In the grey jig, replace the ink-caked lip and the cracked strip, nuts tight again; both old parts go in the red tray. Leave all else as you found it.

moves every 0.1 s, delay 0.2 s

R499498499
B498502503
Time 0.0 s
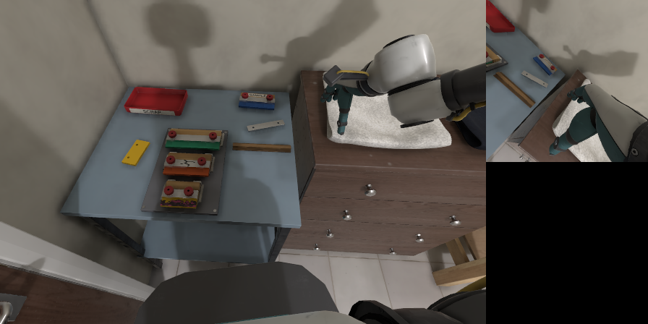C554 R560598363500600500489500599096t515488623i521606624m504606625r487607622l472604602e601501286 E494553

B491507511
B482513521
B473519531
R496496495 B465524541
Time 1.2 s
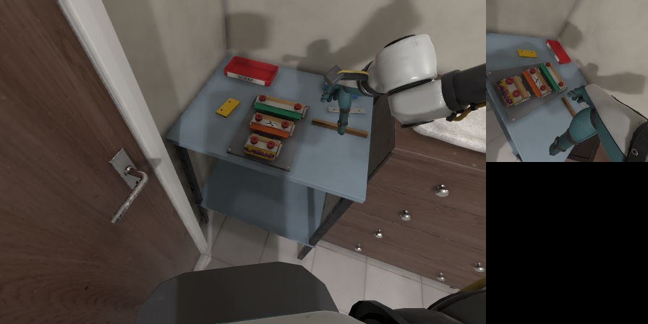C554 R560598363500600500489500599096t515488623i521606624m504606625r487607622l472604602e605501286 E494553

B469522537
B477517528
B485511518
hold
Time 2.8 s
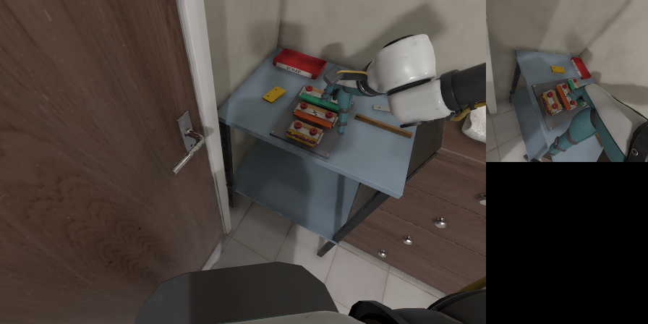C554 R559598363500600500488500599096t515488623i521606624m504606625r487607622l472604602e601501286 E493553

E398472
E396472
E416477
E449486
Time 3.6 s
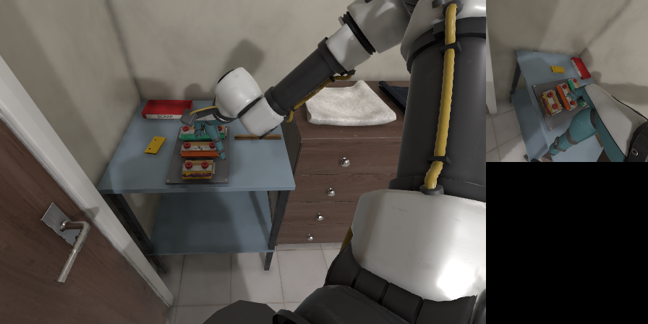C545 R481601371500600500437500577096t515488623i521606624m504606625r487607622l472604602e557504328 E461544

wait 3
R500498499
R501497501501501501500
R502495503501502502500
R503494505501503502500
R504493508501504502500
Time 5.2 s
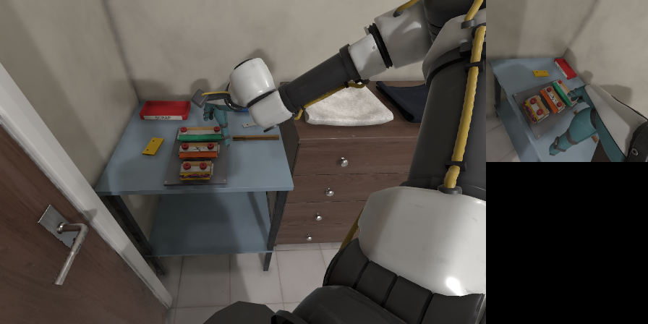C545 R486594382488599505450489586096t515488623i521606624m504606625r487607622l472604602e570511327 E461544

R518490518501511508500
R520491519501512508500
R521493518500512509500
R521495517499512509500
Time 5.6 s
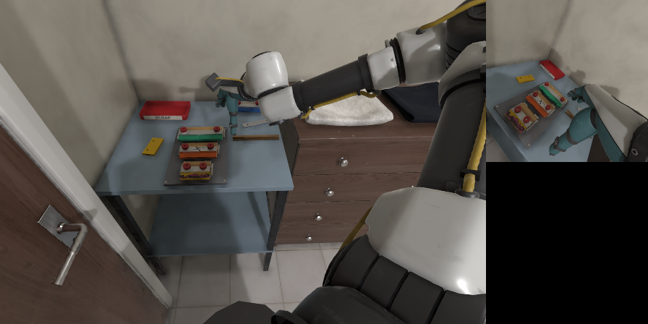C545 R493589390478597509466483592096t515488623i521606624m504606625r487607622l472604602e580520326 E461544

R521499516498513510500
R520501514498513510500
R519504513497512510500
R518507512496512510500
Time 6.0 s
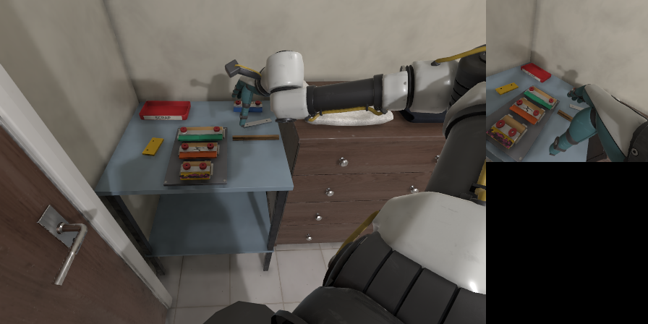C545 R502588399466593513486481597096t515488623i521606624m504606625r487607622l472604602e589535324 E461544

R516511510495512510500
R512514508494512510500
R508517505492511511500e498544496
R505520504491510511500
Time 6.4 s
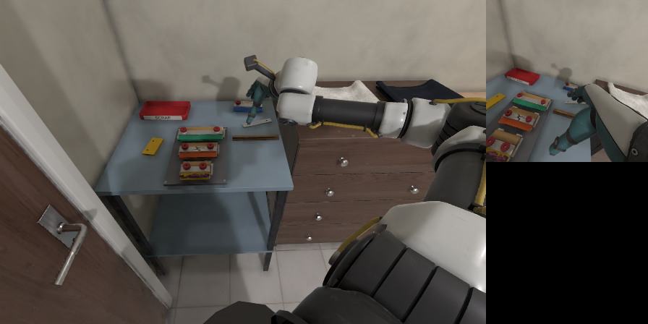C545 R510591404455588515507487599096t515488623i521606624m504606625r487607622l472604602e594554321 E461544

R499523502491509512500
R494524500491508511500
R488524497490507511500
R483524495489506511500
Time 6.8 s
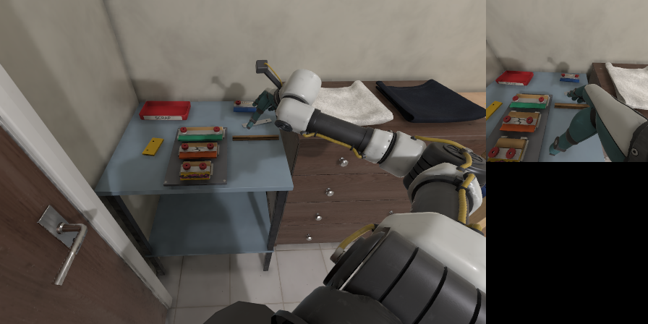C545 R512600406443581511523502597096t515488623i521606624m504606625r487607622l472604602e591574319 E461544

R479524495489505510500
R476523496491504508500
R475522497493503505500
R475520499495502502500
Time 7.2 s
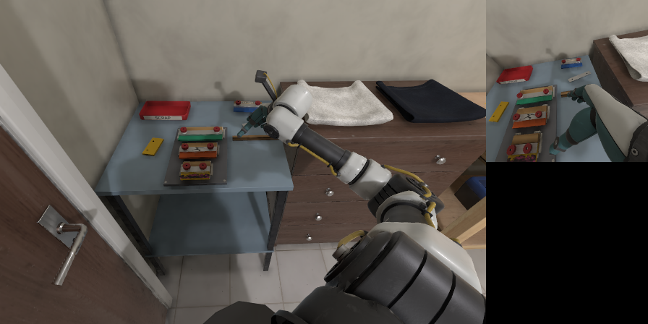C545 R505611405431572505529522593096t515488623i521606624m504606625r487607622l472604602e580594317 E461544

R476519501497502500500
R478518502499502497500
R480518503500502493500
R481516504501502490500
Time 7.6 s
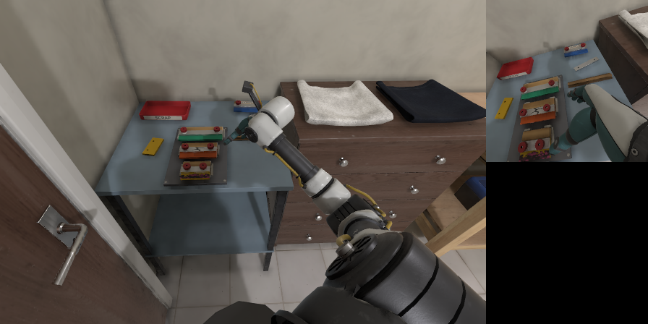C545 R494620404428569502532531590096t515488623i521606624m504606625r487607622l472604602e562608316 E461544

R481514502502502488500
R480512500502501486500
R480510497501500485500
R479507494501499485500
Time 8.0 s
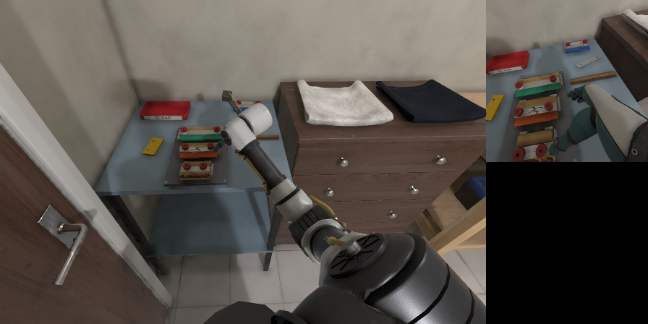C545 R487628406437578504538526589096t515488623i521606624m504606625r487607622l472604602e542615314 E461544

R479504492501498486500
R478501490500497486500
R477498488500497487500
R477496487500497487500
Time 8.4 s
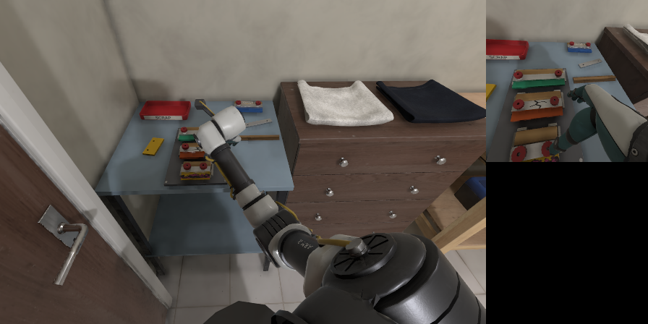C545 R479633405456589504541516590096t515488623i521606624m504606625r487607622l472604602e523616312 E461544

R477494486499497488500
R479492486499497489500
R480491487500496489500
R481490487500496490500
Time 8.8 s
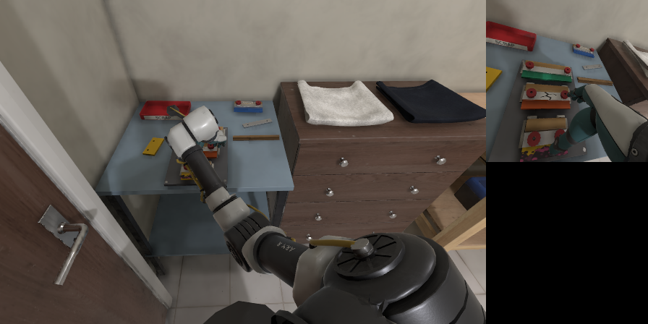C545 R470632399474596502539509592096t515488623i521606624m504606625r487607622l472604602e507614309 E461544

R482489487500496491500
R484490487500497492500
R486490488500497493500
R488491490500498494500
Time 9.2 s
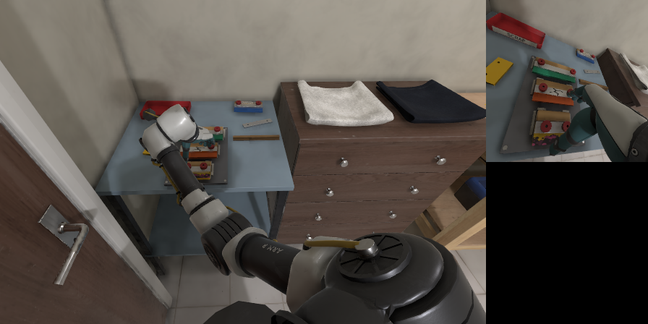C545 R462629394488599500535504594096t515488623i521606624m504606625r487607622l472604602e496610306 E461544

R490491491500498495500
R492493493500498496500
R495494495500499498500
R497496496
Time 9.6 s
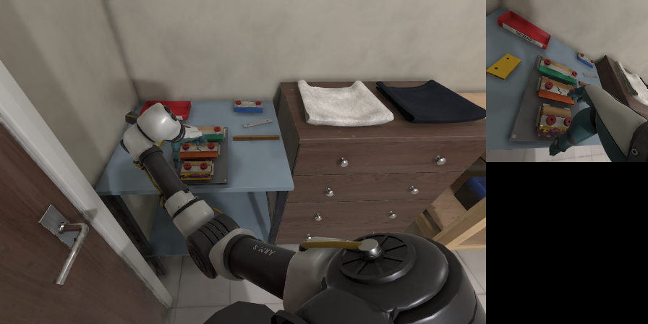C545 R457626390498600500532501595096t515488623i521606624m504606625r487607622l472604602e490607303 E461544

hold
hold
hold
hold
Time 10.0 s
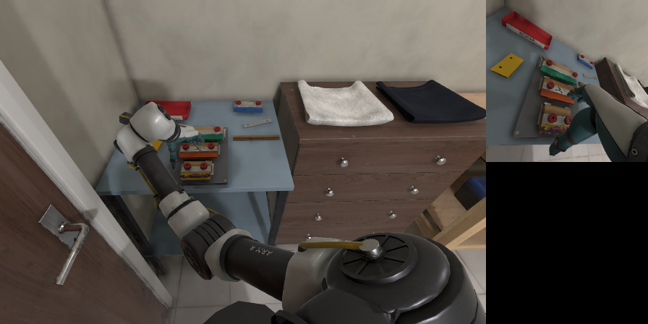C545 R456625389500600500531500595096t515488623i521606624m504606625r487607622l472604602e489606303 E461544

hold
R500497498
hold
R500497498
hold
R500498498
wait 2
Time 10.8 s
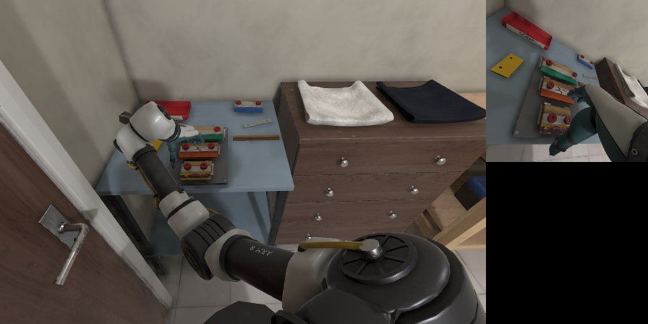C545 R456624389500600500531500595096t515488623i521606624m504606625r487607622l472604602e489606303 E461544

Ri501500500m501500500r500484501l500495502
Ri502500500r500456492l502471507
Ri502500500m502500500r502439465l506443491
Rr503454448l507443463
Rl504469455
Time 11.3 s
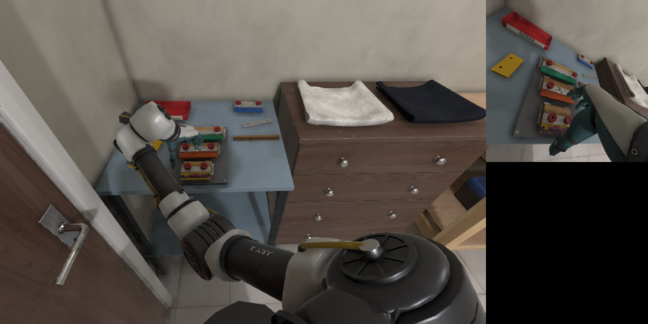C545 R456624389500600500531500595096t515488623i523605624m505606625r487572618l473584609e489606303 E461544

Rr501497482l500493469
Rl500500490
Rr500501496l501501495
Rr500501496
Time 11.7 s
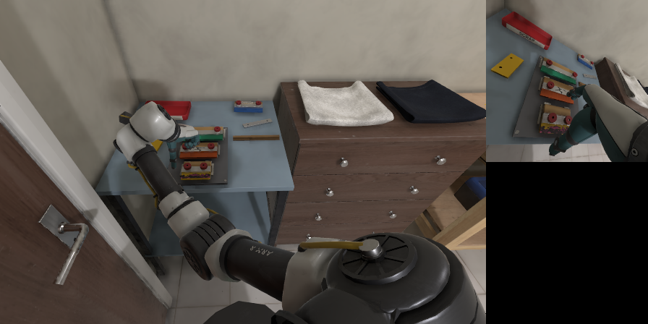C545 R456624389500600500531500595096t515488623i523606624m506606625r490539570l478538563e489606303 E461544

R500497499l500500498e498503502
Rl500500499e497507504
R500498498l500500501e496511505
Rl501500500e495512506
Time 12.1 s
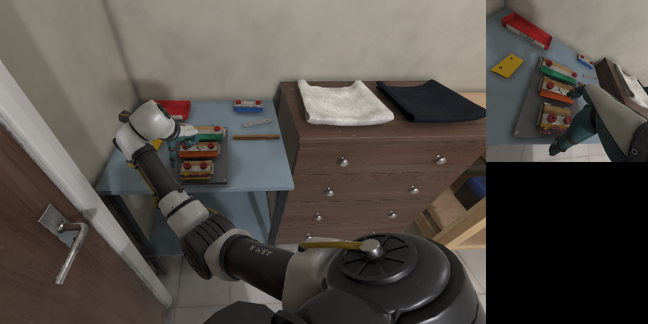C545 R456623389500600500531500595096t515488623i523606624m506606625r490540566l479539559e489605303 E461544

Re494513506
Re494514507
Re494513507
R500497499e494512507
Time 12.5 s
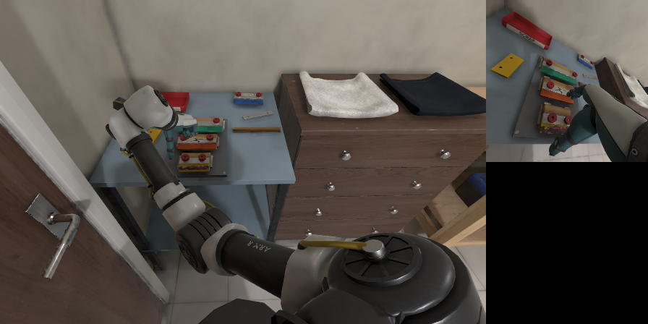C546 R457615387500600500531500595096t515488623i523606624m506606625r490540566l479539559e488603303 E461544

Re495510506
R500498499e496508505
Re497506504
R500498498
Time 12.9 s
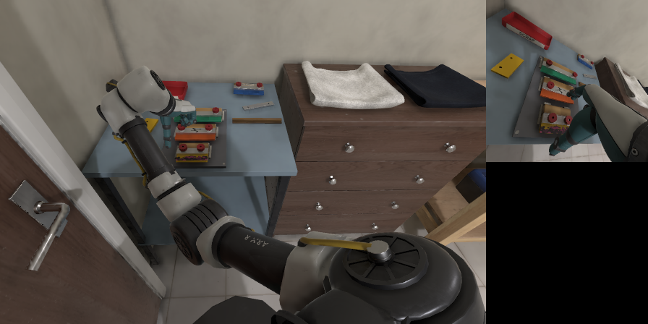C547 R459607385500600500531500595096t515488623i523606624m506606625r490540566l479539559e487600304 E461544

hold
hold
hold
hold
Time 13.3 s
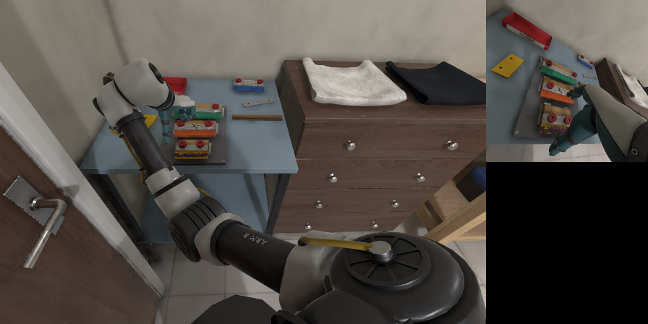C547 R459605385499600500531500595096t515488623i523606624m506606625r490540566l479539559e487600304 E461544

R500502500500505499500t500502501i500497501m500498500
R500505500500512499500t500512501i500485501m500488500
R500510501500523500500t500511501m500488500
R500514502501532500500t500513500i501489500m500488500
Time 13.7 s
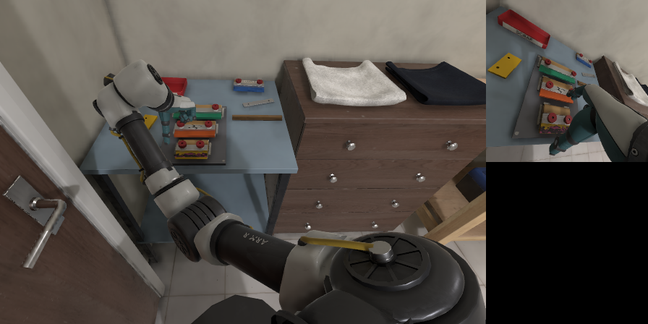C547 R460606385500600500536500593096t515489624i523603625m506605625r490540566l479539559e486600304 E461544

R500516502500535500500t500512500i501490500m500488500
R500515502500534500500t500513500i500489500m500488500
R501510502501527500500t500514500i500489500m500488500
R501506500501518500500t500512500i500490500m500488500
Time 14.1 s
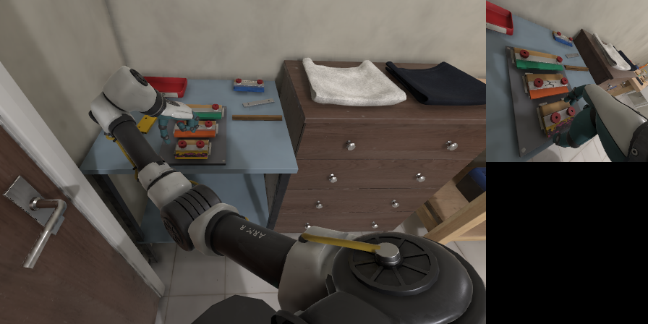C547 R460613386500600500574500568065t515507624i524585626m506587625r490540566l479539559e484594307 E461544

R500502499500509500500t500506499i500497499m500497499
Rt502524494i499487497m500488496r500500498l500501498
Rt500504499i500496499m500497499r499500500l499500500
Rt502522494i499486498m500486497r500500498l500500499
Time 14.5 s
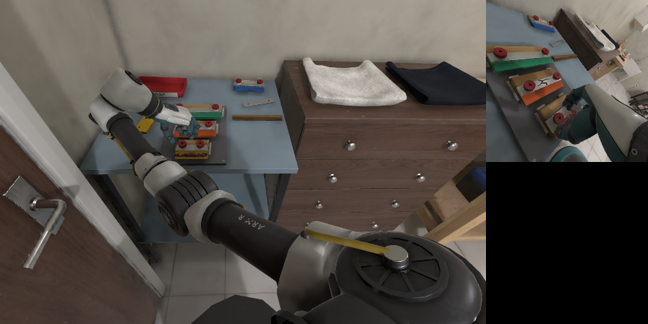C547 R460615387501600500587500549040t515520624i524575625m506576625r490540566l479539559e482588310 E461544

Rt499490503i500505502m500503503r500500501l500500501
Rt499489503m500504502
hold
hold
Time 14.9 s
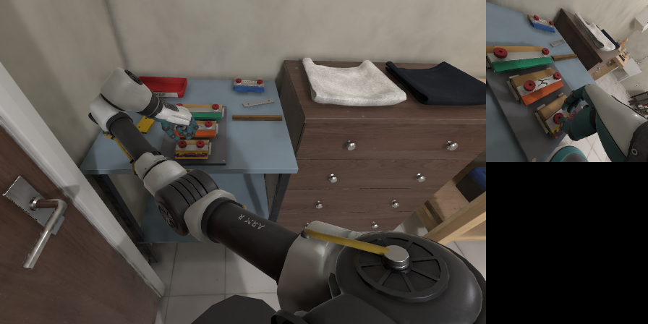C547 R460615387500600500587500549023t516531623i523568625m506569624r490540565l479539559e482587311 E461544

R500500499
R500502499
R500506498
R500508498
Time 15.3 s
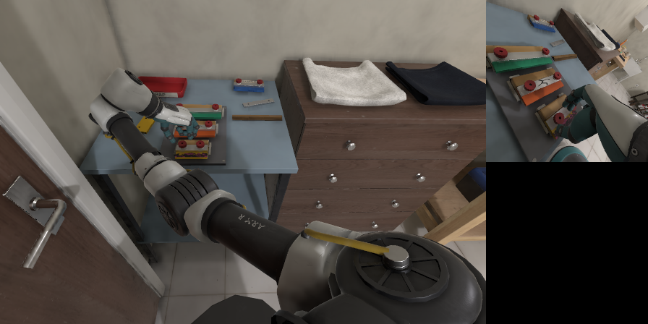C547 R460616387500600500587500549037t515521624i523573626m506573625r490540566l479539559e482588311 E461544

R500509498
R500509499t500507500i500493500m500494500
R500507499t500512500i500487500m500488500
R500504499t500506500i500494500m500494500
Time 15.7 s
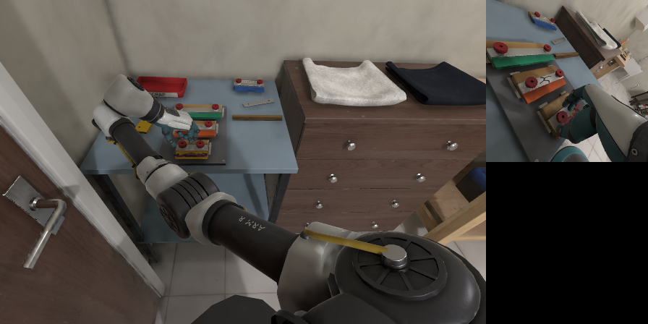C547 R460620387500600500587500549036t515521625i523573626m506572625r490540566l479539559e482589310 E461544

Rt500507499i500497499m500498499r500500499
Rt501513496i499496498m500497498r500500497l500500498
Rt502520494i499492497m500493497l501500497
Rt502518494i499491497r500500497
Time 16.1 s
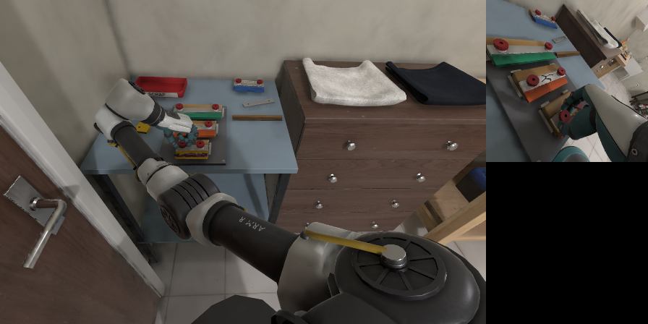C547 R460622387500600500587500549021t515529625i523564625m506565625r490540565l479539559e483589310 E461544

Rt501518494i499490497m500491497r500500497l501501498
Rr500500497l500500498
R501498498500497500500t501518494r500500497l500500498
R500498498500480500500r500500497l500500498
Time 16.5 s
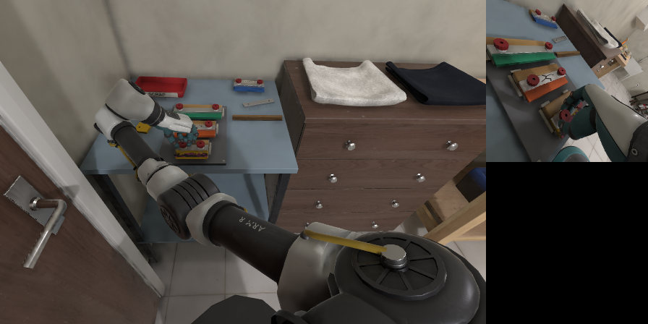C547 R460622387500600500587500549018t515531624i524563625m506565625r490540561l479540556e483589310 E461544

R500499499500463500500
R501499498500452500500r500501498l500501498
R501499498500447500500
R501499499500445500500
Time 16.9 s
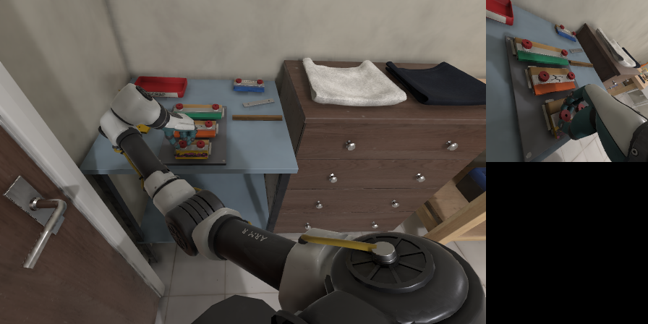C547 R460622387500600499563500577018t516531624i524563625m506564625r490540558l479540553e486597306 E461544

R500499499500444500500r499501499l500501499
R500499499500443501500
R500498500500443501500
R500498500500444500500t499519494r500501499
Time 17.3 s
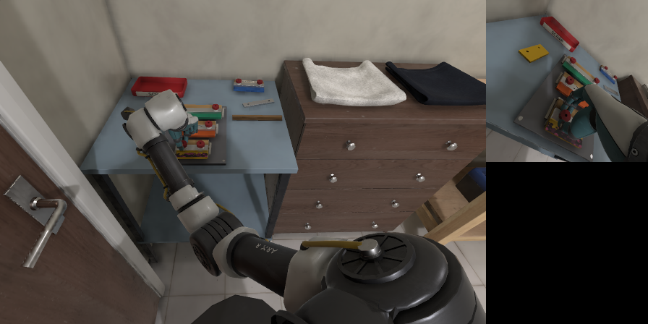C547 R460622387501600499487501599018t517531624i524563625m506564625r490541557l478541552e496610302 E461544

R500499499500446500500t499518494i498492498
R500498499500459501500t499509498i499496499m500496499
R499498499499479501500t500499500i500501500m500501500r500499500
R499498499499507501500t500498500i500502500m500502500
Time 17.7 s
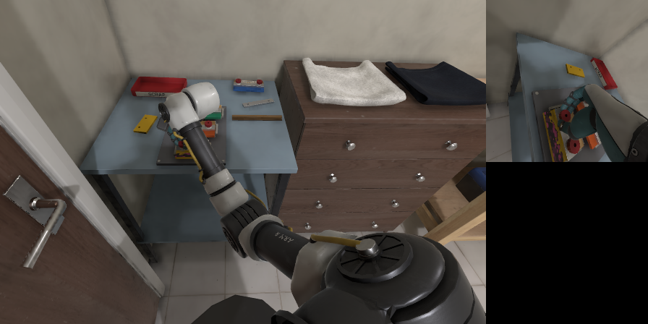C547 R460622387501600501420501560018t517530624i524563625m506564625r490542556l478542551e510611311 E461544

R499499499500535501500t500496500i500504500m500505500
R499499498500551500500t499494500i500507500m500507500r500499502l500499502
R499498498500556500500t499494500m500505500r500501504l501498503
R500498498500558500500r500500505l501497504
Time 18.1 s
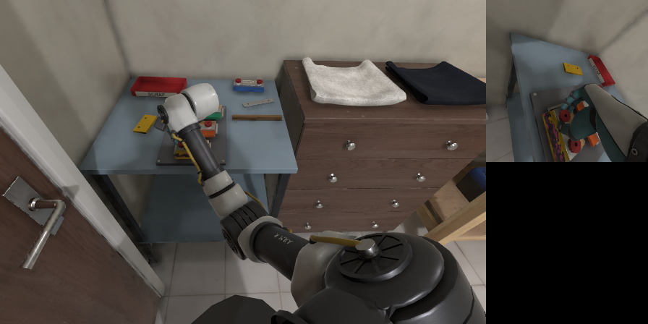C547 R459622387500600500436500577026t516526625i524567625m506568625r490541556l478542551e509611309 E461544

R500498499500558499500t499499500l501499506
R499498499500557499500
R499498499501556499500t499503500i500499500r500499505l500500503
R499497499501554499500t500512500i500489500m500489501
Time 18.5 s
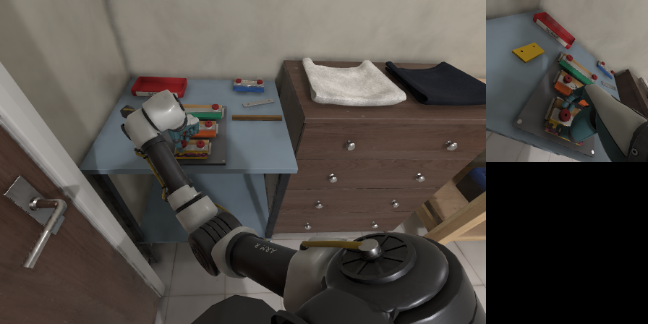C547 R460622387500600499515501599035t515522625i524571625m506571625r490541562l479539557e495609301 E461544

R499497499501550499500t500506499i500498500m500498500r500500502
R500497499500542499500t500505500i500496500m500497500r500500501
R501498498500524500500t500502499i500498500m500497499
R501497499t501510498i499493499m500493499r500500498l500501499
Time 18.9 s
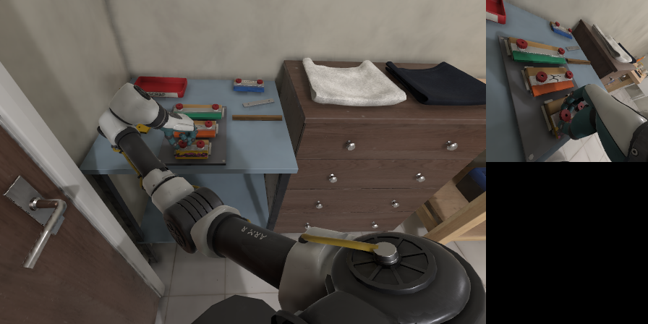C547 R459622387501600500579500561023t515529624i524566625m507567625r490540566l479539559e485596306 E461544

R501498499500501500500t502517495i498491498m499490497r500500497l501500497
Rt502520493i498490497m499491496r500500497l501501497
Rt502521493m499491496r500500497
R500498498500496500500i499490497m500491497r500500497l501500498
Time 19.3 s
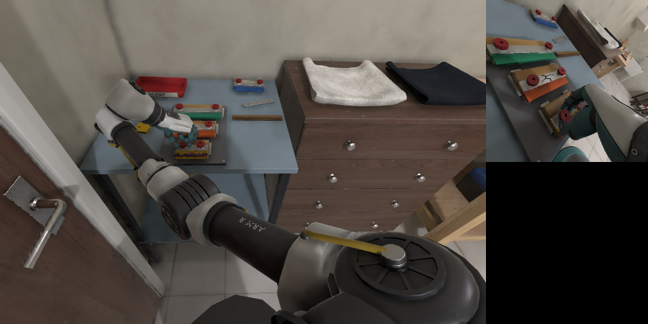C547 R460622387501600500587500549019t515530624i523564625m506563625r490540564l479539557e483590310 E461544

R500498498500479500500r500500497l500500498
R500498499500463500500r500500497l500500498
R500498499500453501500
R500498499500448501500r500501497l500501498
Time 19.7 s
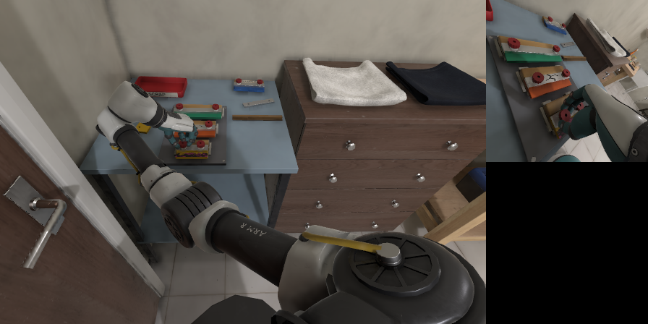C547 R460622387501600499575500566018t515531624i524563625m506563625r490540560l479540554e484593308 E461544

R500498499501446500500
R500498499501445500500
R500498499500445500500r499501499l500501499
R499498499500446500500
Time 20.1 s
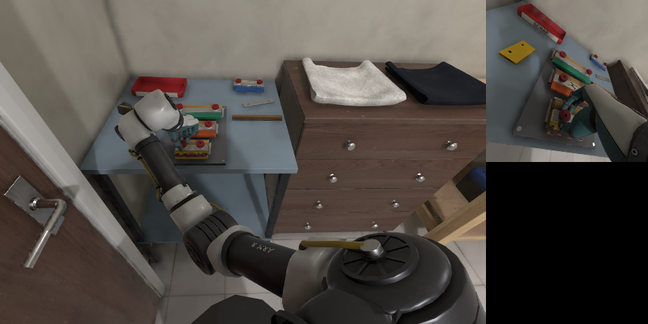C547 R460622387500600500508500600018t515530624i524563625m506563625r490541557l479541552e493608301 E461544

R499498499500446500500
R500498499500445500500t500520493r500502499l500500499
R500498499499445500500
R500498498499445500500
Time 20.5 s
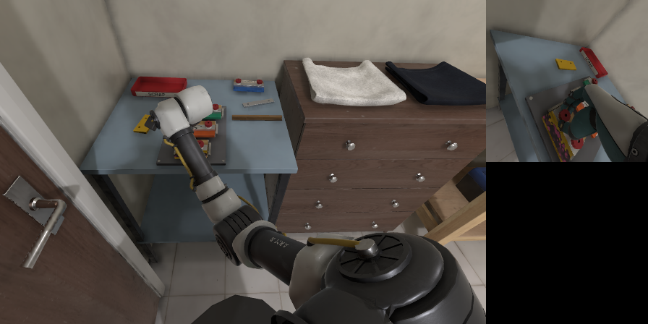C547 R459622387501600500434500575018t516530624i524563625m506563625r490541557l478542552e506612307 E461544

R500498498499445500500
R500498499499446500500
R500498498499452501500
R500497498499460501500
